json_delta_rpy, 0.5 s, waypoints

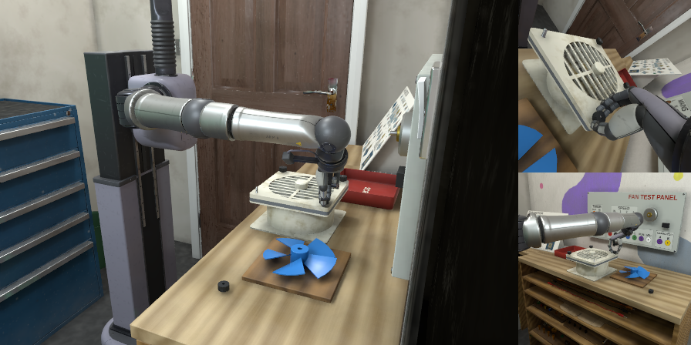R 596 -178 108, 0 1 -100, -20 98 1, 15, tips 13 26 104, 19 53 104, 5 53 105, -8 36 47. Base. Camera 804 -1007 463, -38 86 -33, 91 41 0

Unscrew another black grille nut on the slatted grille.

{"arm": {"position": {"x": 0.2, "y": -0.2, "z": -0.1}, "rotation": {"roll": -0.8, "pitch": 0.1, "yaw": -14.2}, "grip": 0.18, "thumb": {"thumb_x": -0.4, "thumb_y": -1.4, "thumb_z": 0.0}, "index": {"index_x": 0.1, "index_y": 0.6, "index_z": -0.1}, "middle": {"middle_x": 0.0, "middle_y": 0.8, "middle_z": -0.1}, "ring": {"ring_x": 0.0, "ring_y": 0.0, "ring_z": -0.1}}}
